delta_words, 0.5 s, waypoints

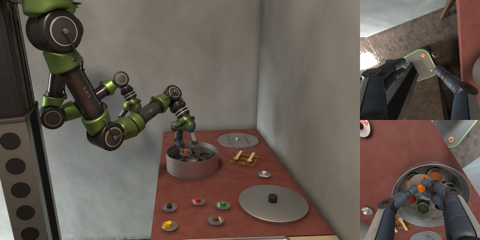R 10 520 1227, 0 100 0, -81 1 59, 6, tips 0 -12 145, 12 12 146, -12 11 146. L -258 484 1435, -16 98 7, 92 18 -34, 58, tips 0 38 145, 12 -37 147, -12 -37 147. Base. Camera 1448, -1 30 95, 100 3 0

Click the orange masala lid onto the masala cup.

R left 35 down 1 away 33 ccw 1 tipleft 1 close 6t500513494i500488495m500488495 L right 0 open 1t500500500i500500500m500500500
